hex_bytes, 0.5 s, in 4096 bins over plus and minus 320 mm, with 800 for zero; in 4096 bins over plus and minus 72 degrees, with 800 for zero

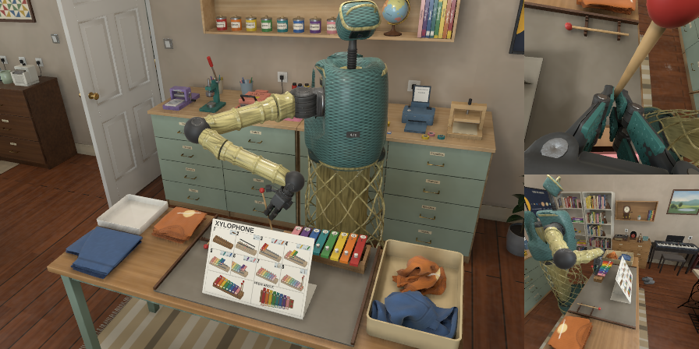R -14 1088 1630, -44 85 30, 57 1 82, 7. Base. Camera 1266, -2 48 88, 100 5 0

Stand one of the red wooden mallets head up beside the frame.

6788BB72B6FF93C94DFFF800800800
